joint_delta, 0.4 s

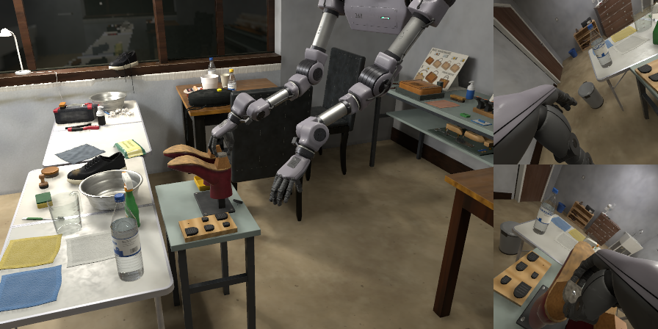R joints 18 1 56 -18 -39 31, 575 -311 265, 2 -1 -100, 94 -34 2, 35, tips 15 22 125, 23 71 126, 5 71 126, -11 40 66, -27 38 60. L joints 27 -14 41 -26 -33 19, 610 125 264, 0 0 -100, -100 0 0, 96, tips 15 12 123, 26 -105 124, 5 -106 125, -16 -106 122, -40 -102 103. Torso joints 767. Base. Camera 1492 1098 958, -54 -74 -41, -80 60 -2

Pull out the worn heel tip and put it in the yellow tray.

R500500500500500500481t508555468i498471488m500473486r500500497l500500497 L500500499500500500500 B500500500
